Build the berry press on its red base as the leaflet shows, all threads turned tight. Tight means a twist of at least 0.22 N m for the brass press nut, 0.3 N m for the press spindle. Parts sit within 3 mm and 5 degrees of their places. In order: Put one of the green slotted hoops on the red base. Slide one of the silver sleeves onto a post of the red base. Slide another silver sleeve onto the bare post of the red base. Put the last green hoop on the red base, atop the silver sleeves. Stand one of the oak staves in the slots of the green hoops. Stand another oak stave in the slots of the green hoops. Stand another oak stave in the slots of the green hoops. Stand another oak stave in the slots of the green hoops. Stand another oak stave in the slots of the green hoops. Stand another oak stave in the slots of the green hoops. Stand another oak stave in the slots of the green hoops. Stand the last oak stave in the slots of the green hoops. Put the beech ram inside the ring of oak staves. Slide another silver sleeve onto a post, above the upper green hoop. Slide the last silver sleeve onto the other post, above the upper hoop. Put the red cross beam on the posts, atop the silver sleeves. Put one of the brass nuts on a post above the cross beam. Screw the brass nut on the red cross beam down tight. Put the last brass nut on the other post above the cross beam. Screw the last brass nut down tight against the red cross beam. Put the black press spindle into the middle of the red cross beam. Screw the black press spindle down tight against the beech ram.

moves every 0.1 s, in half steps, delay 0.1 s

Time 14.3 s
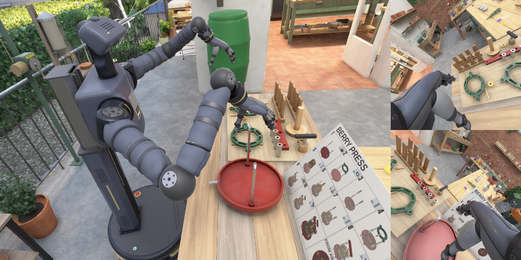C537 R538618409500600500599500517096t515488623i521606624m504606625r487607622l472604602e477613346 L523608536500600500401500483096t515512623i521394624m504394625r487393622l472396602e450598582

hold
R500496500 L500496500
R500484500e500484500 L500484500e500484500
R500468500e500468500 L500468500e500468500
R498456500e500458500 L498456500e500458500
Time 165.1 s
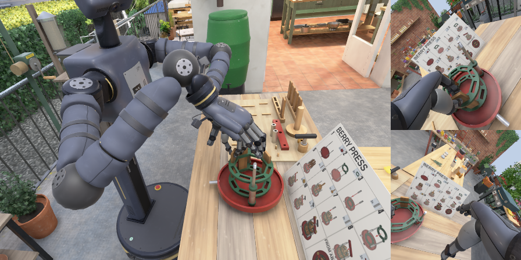C537 R515590354500600500596500472096t515488623i521606624m504606625r487607622l472604602e433585324 L521643403505600497412505547005t516465624i523445626m506444625r489457556l478458551e519582493

L500500500
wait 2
L500506502
L500510502
L500512502
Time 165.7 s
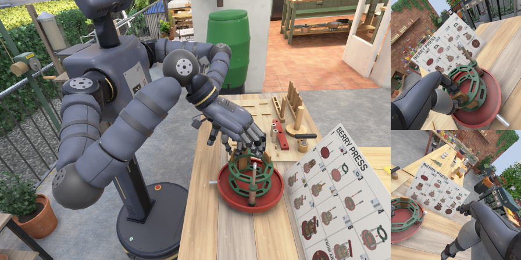C537 R515590354500600500596500472096t515488623i521606624m504606625r487607622l472604602e433585324 L521644403505600497412505547005t516465624i523445626m506444625r489457556l478458551e519583493

L500512500t501488496i499507497m500504498
Lt500496499i500502499m500502499
Lt500501500i500499500m500499500
Lt500502500i499498500m500498500
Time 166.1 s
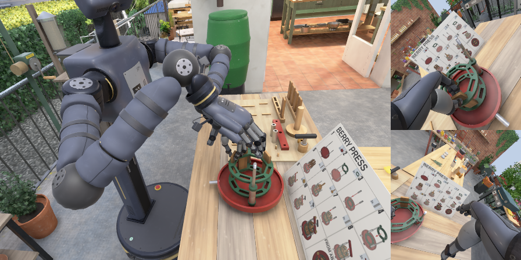C537 R515590354500600500596500472096t515488623i521606624m504606625r487607622l472604602e433585324 L522646403505600497412505547006t515465624i524444626m506444625r489457556l478458551e519584493

Lt500503500i500497500m500497500
Lt500504500i500496500m500496500
Lt500506500i500491500m500493500r500500503l500501501
Lt500503500i500493500r500501504l501502505
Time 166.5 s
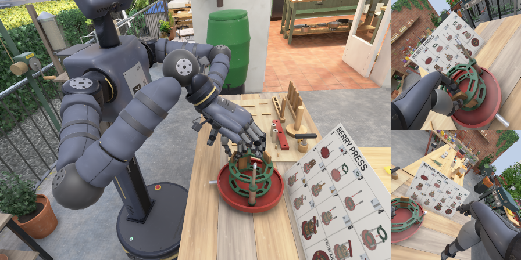C537 R515590354500600500596500472096t515488623i521606624m504606625r487607622l472604602e433585324 L521646403505600497412505547014t515469624i523441626m506440625r489457556l478458551e519584493

Lr500502507l500501504
Lr500501504
L500498502r500499503l500500502
L500486502r500500502
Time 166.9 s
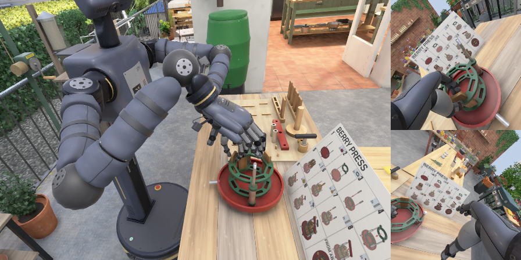C537 R515590354500600500596500472096t515488623i521606624m504606625r487607622l472604602e433585324 L521646403505600497412505547022t515471624i523435626m506435625r490459562l478460555e519584493

L500470500l501500502
L500440500r500500502l501500502e504462503
L502414500r500500502e505446507
L505392507e503436515
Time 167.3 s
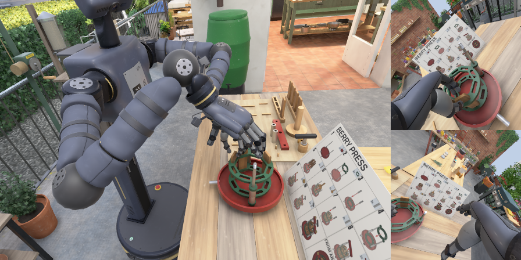C537 R515590354500600500596500472096t515488623i521606624m504606625r487607622l472604602e433585324 L522637403505600497412506547022t515471624i523435626m506435625r490459565l478460558e519577494

L514388521r500501501l500500501e503438527
L539422552502498502500e506456562
L563466584502494502500t500501500i500499500m500499500l500501501
L576496602500490502500
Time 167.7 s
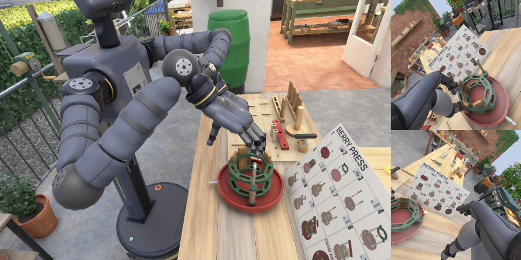C537 R514590354500600500596500472096t515488623i521606624m504606625r487607622l472604602e433585324 L527618411504600498411505546022t515471624i523435626m506435625r490460566l478460559e521567506

L580508605500490502500
L580514603500490502500l501500500e491510600
L576516602502488500500e485504589
L574520602502486500500e481512586
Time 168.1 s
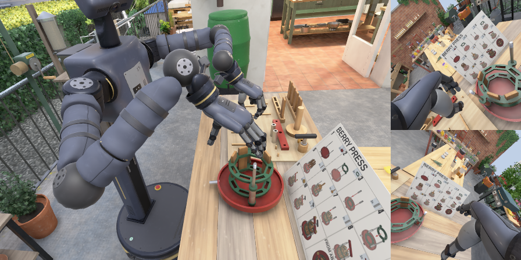C537 R515590354500600500596500472096t515488623i521606624m504606625r487607622l472604602e433585324 L545619433503600498408504539024t515472624i523434626m506434625r490460566l478461559e519569528

L576524600502486502500e479514577
L578526601500486502500e476510571
L576530602500486502500
L576528600502486500500
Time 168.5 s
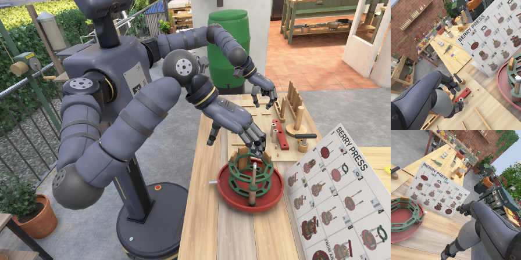C537 R515590354500600500596500472096t515488623i521606624m504606625r487607622l472604602e433585324 L561625455502600498404502529024t515472624i523434626m506434625r490460566l479461559e514573543

L576530600502488500500
L575530598502488500500e481510537
L574530600500486500500e484506530
L574530600500488502500
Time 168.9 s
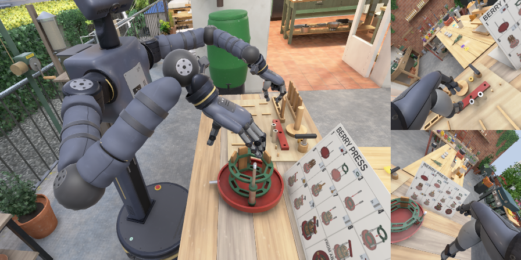C537 R515590354500600500596500472096t515488623i521606624m504606625r487607622l472604602e433585324 L578631477501600500402501520024t515472624i523434626m506434625r490460566l479461559e510575552

L574530600500490502500
L572526593500490500500
L563526584502492498500
L550526567502494498500
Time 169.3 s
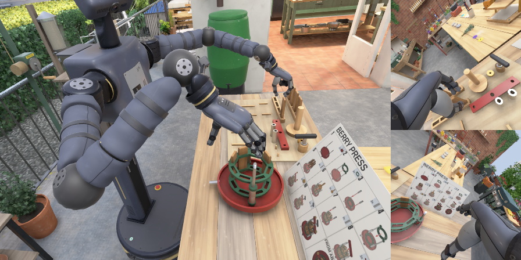C537 R515590354500600500596500472096t515488623i521606624m504606625r487607622l472604602e433585324 L593638498499600500401500512024t515472624i523434626m506434625r490460566l479461559e509579554

L536526548
L519524526e503504494
L506520509500500500500
L502510500
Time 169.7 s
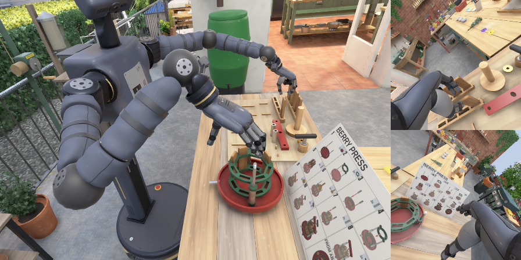C537 R515590354500600500596500472096t515488623i521606624m504606625r487607622l472604602e433584324 L600643507500600500401500510024t515472624i523434626m506434625r490460566l479461559e509581552

hold
hold
hold
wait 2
L498512500500498500500
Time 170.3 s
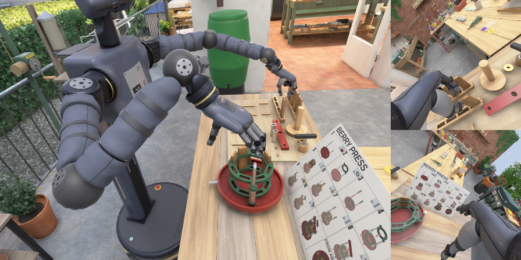C537 R515590354500600500596500472096t515488623i521606624m504606625r487607622l472604602e433585324 L600644507500600500401500510024t515472624i523434626m506434625r490460566l479461559e509581552

L498524500500496500500
L500538500
L500542500
L500536500
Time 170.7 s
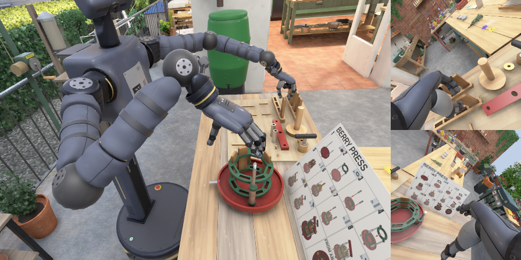C537 R515590354500600500596500472096t515488623i521606624m504606625r487607622l472604602e433585324 L600650507500600500400499509024t515472624i523434626m506434625r490460566l479461559e510584551

L498522500
L498510500
hold
L500500500
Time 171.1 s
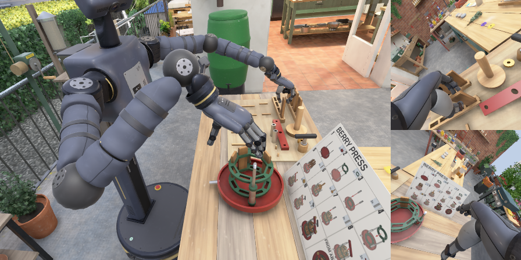C537 R515590354500600500596500472096t515488623i521606624m504606625r487607622l472604602e433585324 L600654507500600500400500509024t515472624i523434626m506434625r490460566l479461559e510585551

Lt500496500i500506500m500505500
Lt500495500i500507500
Li500507499m500505500
Lt500496500i500507499m500506500
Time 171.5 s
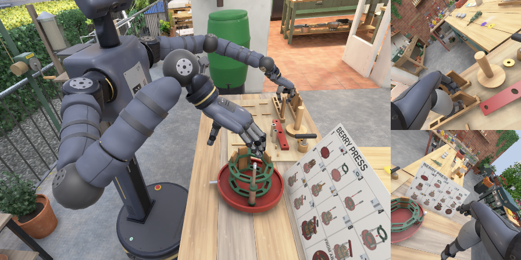C537 R515590354500600500596500472096t515488623i521606624m504606625r487607622l472604602e433585324 L600654507500600500400500509014t515468624i523440626m506439625r490460566l479461559e510585550

Lt500496500i500506500m500505500
Lt500496500m500506500
Lt500501500i500502500m500506500
Lt500497499i500503499m500502499
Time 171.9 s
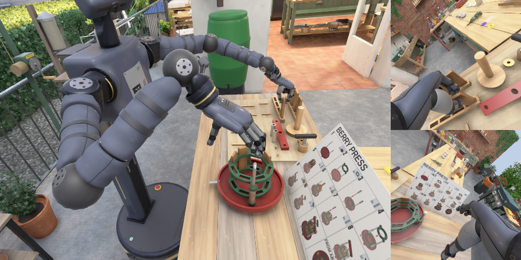C537 R515590354500600500596500472096t515488623i521606624m504606625r487607622l472604602e433585324 L600654507500600500400500509008t515467625i524444626m506444626r490460566l479461559e510585550

Lt501490497i499505498m500503498r500500498l500500499
Lt501483494i499507497m500504496r500500497l500500497
Lt501482494i498507497m499506496l501500497
Li498508497m499507497r500500497
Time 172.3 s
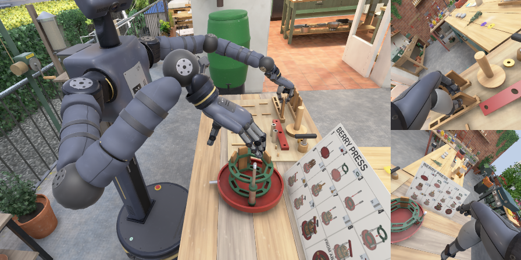C537 R515590354500600500596500472096t515488623i521606624m504606625r487607622l472604602e433585324 L600654507500600500400500509005t515465624i524445625m507444625r490460564l479461557e510585550

Lt502485495m499508497r500500497l501499498
Ll501500498
Lr500500497l500500498
L500498500l500500498
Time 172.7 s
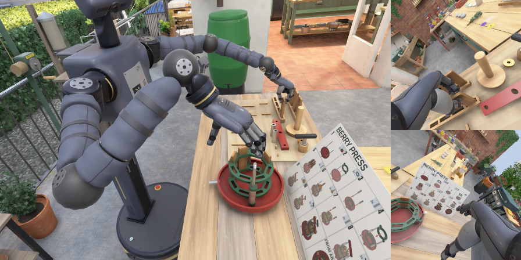C537 R515590354500600500596500472096t515488623i521606624m504606625r487607622l472604602e433585324 L600654507500600500400500509005t515465624i524445626m506445625r490460561l479461555e510585550

L500486500
L500468500r500499497l500499498
L498440498
L496418491
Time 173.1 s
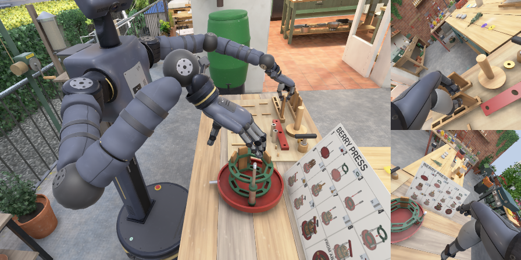C537 R515590354500600500596500472096t515488623i521606624m504606625r487607622l472604602e433585324 L600648507500600500400500509005t515465624i524445626m506445625r490459558l478460552e509583552

L482412464500506500500r500499499l500499499e498458508
L467422430500512500500
L455442404500518500500
L450460391500524500500r500499499
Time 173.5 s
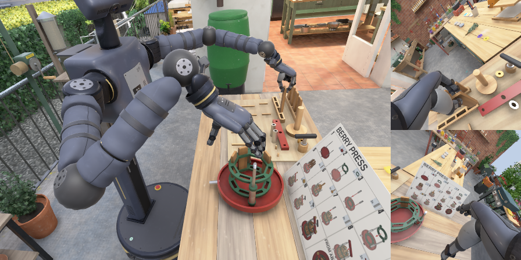C537 R515590354500600500596500472096t515488623i521606624m504606625r487607622l472604602e433585325 L594631493500600500401500517005t515465624i524445626m506445625r490459557l478459551e510576552

L448470388500528502500
L448472388500530502500e517482467
L446470388500532500500
L446470388500534500500
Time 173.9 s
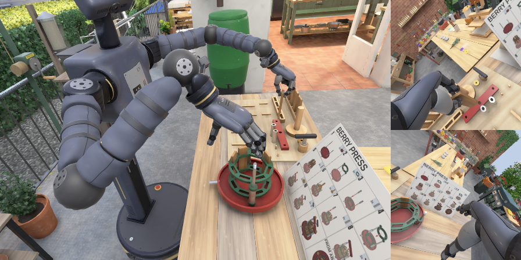C537 R515590354500600500596500472096t515488623i521606624m504606625r487607622l472604602e433585324 L583625469500600500407500538005t515465624i524445626m506445625r490458556l478459551e513573545

L446470388500536500500
L448470388500538502500e518486448
L448470388498538502500e520484439
L448470388498538500500e519490434
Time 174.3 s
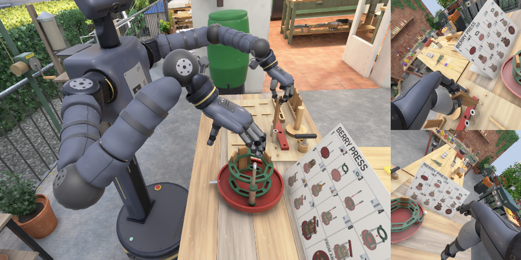C537 R515590354500600500596500472096t515488623i521606624m504606625r487607622l472604602e433585324 L571618445500600500422500562005t515465624i524445626m506445625r490458556l478459551e518570533

L446472388500536500500e516492430
L446474390500536500500e512488425
L448472388500536500500
L448470388498534500500
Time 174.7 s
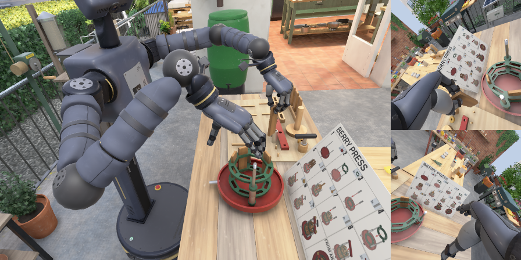C537 R515590354500600500596500472096t515488623i521606624m504606625r487607622l472604602e433585324 L559612420500600501442500581005t515465624i524445626m506445625r490458556l478459551e520568516

L446474388498532500500
L448476388500532500500
L448476388500528500500e487490398
L448480390498524500500e480488401
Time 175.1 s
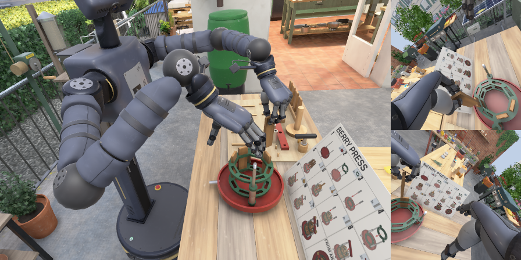C537 R515590354500600500596500472096t515488623i521606624m504606625r487607622l472604602e433585324 L548607396500600501462499592005t515465624i524445626m506445625r490458556l478459551e519567495

L453502403498518500500
L464532424500512500500
L480552457500506500500
L494556487498502500500
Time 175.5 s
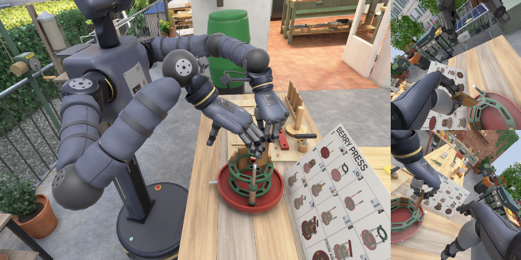C537 R514590354500600500596500472096t515488623i521606624m504606625r487607622l472604602e433585324 L540612379500600501472499596005t515465624i524445626m506445625r490458556l478459551e515570480

L502544500
L502528502
L498512502
hold
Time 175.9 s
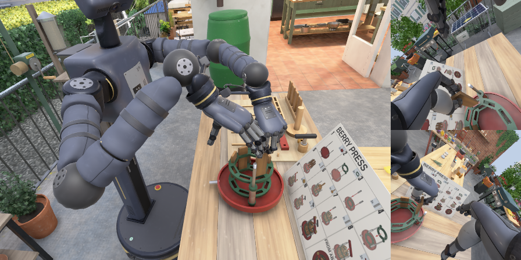C537 R515590354500600500596500472096t515488623i521606624m504606625r487607622l472604602e433585324 L540619379500600500472500596005t515465624i524445626m506445625r490458556l478459551e515574480

hold
hold
hold
hold
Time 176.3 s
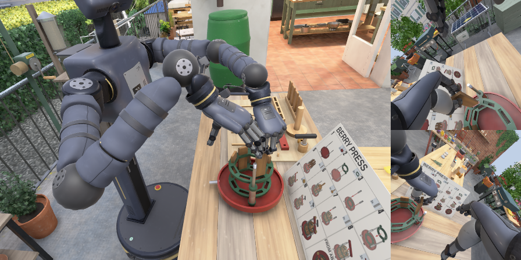C537 R515590354500600500596500472096t515488623i521606624m504606625r487607622l472604602e433585324 L540619379500600500472500596005t515465624i524445626m506445625r490458556l478459551e515574480

hold
L500498500
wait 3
L500502502498500500500
L500504502496500499500
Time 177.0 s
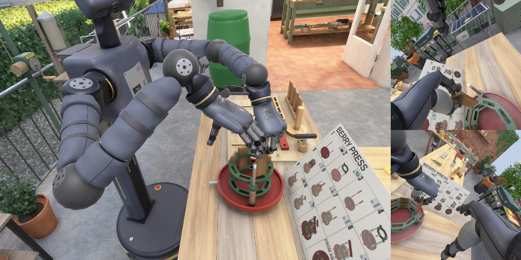C537 R515590354500600500596500472096t515488623i521606624m504606625r487607622l472604602e433585324 L540619379500600499472501596005t515465624i524445626m506445625r490458556l478459551e515574480

L500506502496498499500
L500504502
L500504502
L500504502
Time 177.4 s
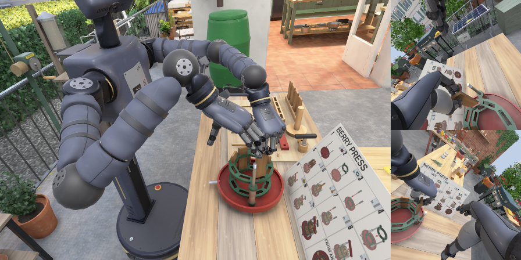C537 R515590354500600500596500472096t515488623i521606624m504606625r487607622l472604602e433585324 L540620379500600498471502596005t515465624i524445626m506445625r490458556l478459551e516575482

L500506500
L502508500
L500512500e500502502
L500516500e500502502
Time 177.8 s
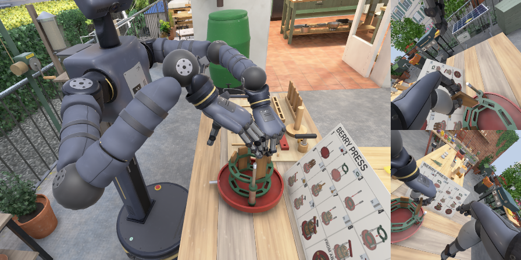C537 R515590354500600500596500472096t515488623i521606624m504606625r487607622l472604602e433585324 L540622379500600498471502596005t515465624i524445626m506445625r490458556l478459551e516576482

hold
L500504502
hold
hold
hold
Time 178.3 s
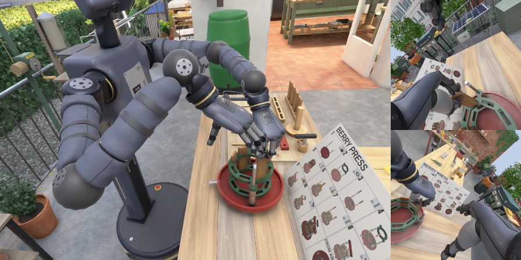C537 R515590354500600500596500472096t515488623i521606624m504606625r487607622l472604602e433585324 L540624380500600498471502596005t515465624i524445626m506445625r490458556l478459551e516576482

L500510500
L500524500
L500542500
L500554500498500500500
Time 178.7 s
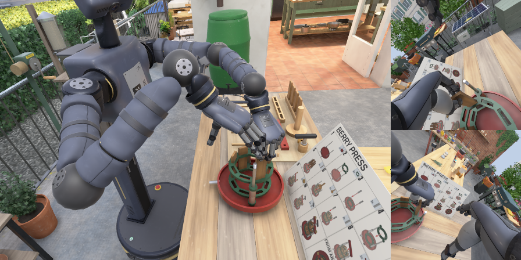C537 R515590354500600500596500472096t515488623i521606624m504606625r487607622l472604602e433585324 L540629380500600498471502596005t515465624i524445626m506445625r490458556l478459551e516579482

L498556500
L500552502
L500538502
L500524500
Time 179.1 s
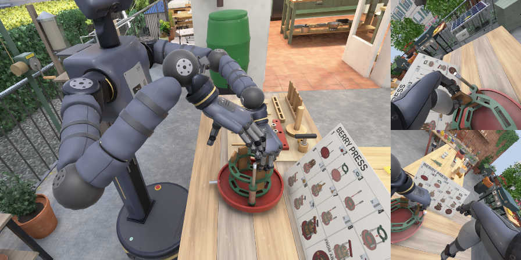C537 R515590354500600500596500472096t515488623i521606624m504606625r487607622l472604602e433585324 L540640380500600497471503596005t515465624i524445626m506445625r490458556l478459551e515586482

L500512500
L500508500
L500508500e500496498
L500512500
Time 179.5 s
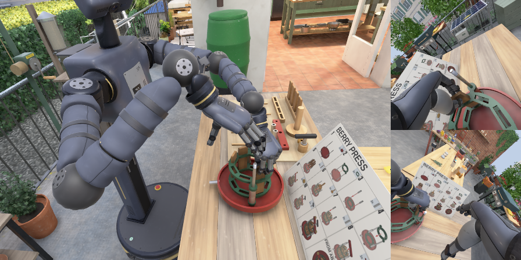C537 R515590354500600500596500472096t515488623i521606624m504606625r487607622l472604602e433585324 L540642379500600497471503596005t515465624i524445626m506445625r490458556l478459551e515586481

L500512500
L500512500
L500508502
hold
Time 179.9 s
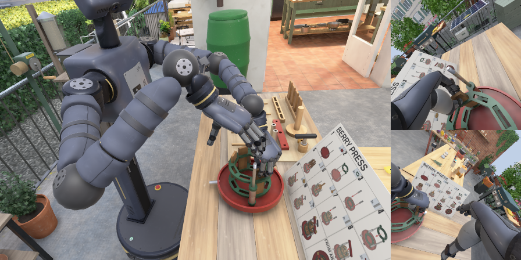C537 R515590354500600500596500472096t515488623i521606624m504606625r487607622l472604602e433585324 L540645380500600497471503596005t515465624i524445626m506445625r490458556l478459551e515587481

hold
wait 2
L500506500
L500510500
L498512500
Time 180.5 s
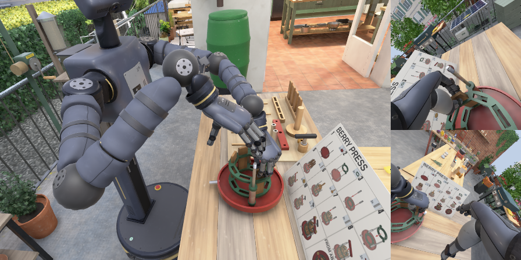C537 R515590354500600500596500472096t515488623i521606624m504606625r487607622l472604602e433585324 L540646380500600497471503596005t515465624i524445626m506445625r490458556l478459551e515588481

L498510500t500489497i499507498m500505498r500499500
L500508500t500496499i500502499m500502499
Lt500501500i500499500m500499500r500501500
Lt500502500i500497500m500498500r500501500
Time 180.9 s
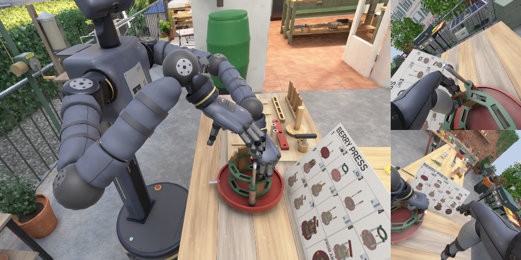C537 R515590354500600500596500472096t515488623i521606624m504606625r487607622l472604602e433585324 L540647379500600497471503596006t515466624i524445626m506444626r490457556l478459551e514589481

Lt500503500i500496500m500497500
Lt500504500i500496500m500496500
Lt500506500i500492500m500492500r500500503l500501501
Lt500503500r500501504l501502505
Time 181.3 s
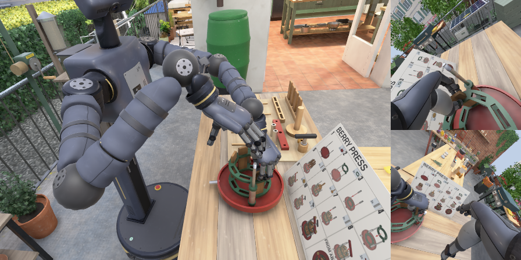C537 R515590354500600500596500472096t515488623i521606624m504606625r487607622l472604602e433585324 L540648379500600497471503596014t515469624i524440626m506440626r490458556l478459551e514589481

Lr500501507l500501504
Ll500501503
L500496500r500501504l500500502
L500486500
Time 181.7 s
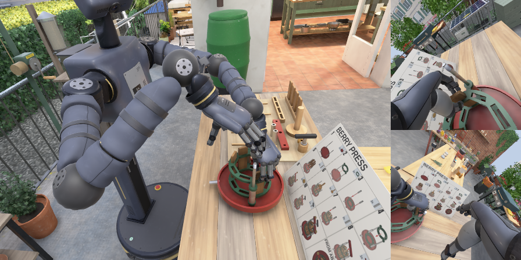C537 R515590354500600500596500472096t515488623i521606624m504606625r487607622l472604602e433585324 L540648379500600497471503596022t515472624i524435626m506434626r490459563l478460556e514589481

L500470500r500500502l501500502
L500444502
L500422502l500500502
L500406502l500500502e507446505
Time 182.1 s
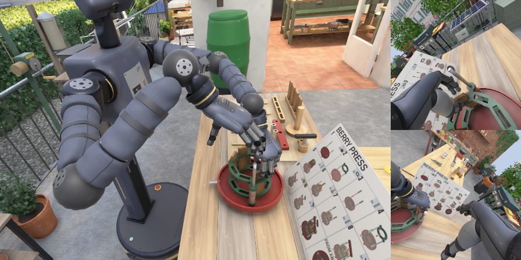C537 R515590354500600500596500472096t515488623i521606624m504606625r487607622l472604602e433585324 L540639380500600497471503596022t515472624i524435626m506434626r491460565l479461558e516584482

L498404500e504444499
L500418500502500500500
L500436500
L500456500
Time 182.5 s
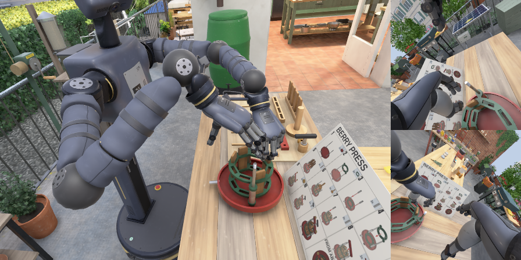C537 R515590354500600500596500472096t515488623i521606624m504606625r487607622l472604602e433585324 L540620380500600497471503596022t515472624i524435626m506434626r491460566l479461559e516574482

L500472500
L500488500
hold
hold
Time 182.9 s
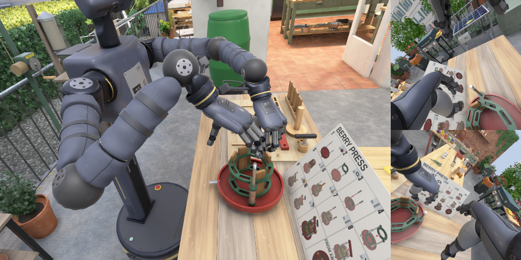C537 R515590354500600500596500472096t515488623i521606624m504606625r487607622l472604602e433585324 L540615379500600498471502596022t515472624i524435626m506434626r491460566l479461559e516572482

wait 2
B500500498
B500500493
B500500485
B500500476
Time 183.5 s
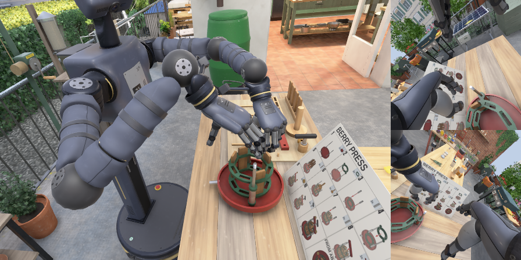C537 R513590353500600500596500471096t515488623i521606624m504606625r487607622l472604602e430585324 L539615378500600497472503596022t515472624i524435626m506434626r491460566l479461559e516572479

R496500497 B500500468
L496500497 B500500461
B500500454
B500500448
